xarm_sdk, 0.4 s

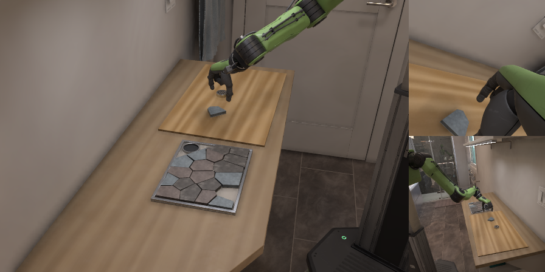R 320 -545 104, -10 -11 -99, -14 -98 13, 44, tips 15 6 125, 15 87 126, 7 43 74, -10 40 66. Base. Camera 1294 292 732, -62 -58 -53, -68 73 1
arm.set_servo_cartesian([320.4, -544.7, 103.8, 172.8, 4.9, -8.6])
arm.set_gripper_position(391)
arm.move_thumb(14.9, 5.9, 124.7)
arm.move_index(15.2, 86.6, 125.7)
arm.move_middle(6.6, 43.5, 74.2)
arm.move_ring(-10.0, 40.2, 66.1)
base.move(0.0, 0.0, 0.0)

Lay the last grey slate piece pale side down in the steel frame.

arm.set_servo_cartesian([308.6, -565.6, 79.3, 175.1, -16.1, -23.2])
arm.set_gripper_position(350)
arm.move_thumb(14.8, 8.7, 123.8)
arm.move_index(15.2, 84.4, 125.5)
arm.move_middle(6.4, 43.5, 74.2)
arm.move_ring(-10.0, 40.2, 65.5)
